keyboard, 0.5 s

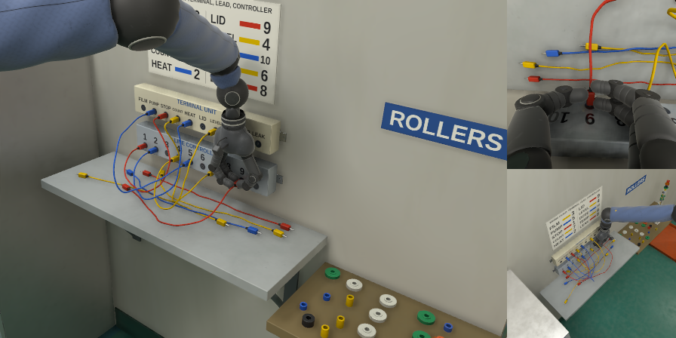R -19 608 1161, 6 99 10, -83 -1 56, 5, tips 0 -17 158, 15 8 160, -15 14 159. Base. Camera 697, 2 43 90, 100 -5 0

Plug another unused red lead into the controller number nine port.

> d1 x5
